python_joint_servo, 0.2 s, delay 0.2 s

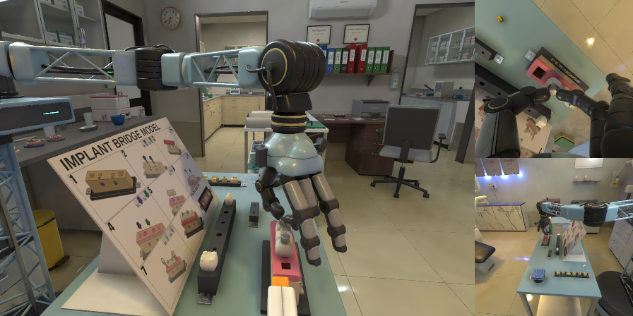R joints -30 93 -90 69 92 89 7, 900 -40 966, 0 0 -100, 70 -72 0, 8, tips 0 -18 157, 30 103 172, 0 14 160, -30 103 172. Torso joints 641. Camera 917 -481 1224, -23 93 -29, 97 23 -1
arm.servo_j([-0.527, 1.621, -1.565, 1.199, 1.614, 1.545, 0.127])
arm.gripper.move(0.008)
arm.move_thumb(0.000, -0.018, 0.157)
arm.move_index(0.030, 0.103, 0.172)
arm.move_middle(0.000, 0.014, 0.160)
arm.move_ring(-0.030, 0.103, 0.172)
torso.move(0.641)

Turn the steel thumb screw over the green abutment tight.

arm.servo_j([-0.528, 1.618, -1.563, 1.200, 1.608, 1.544, 0.705])
arm.gripper.move(0.000)
arm.move_thumb(0.000, -0.017, 0.156)
arm.move_index(0.030, 0.102, 0.172)
arm.move_middle(0.000, 0.010, 0.158)
torso.move(0.639)
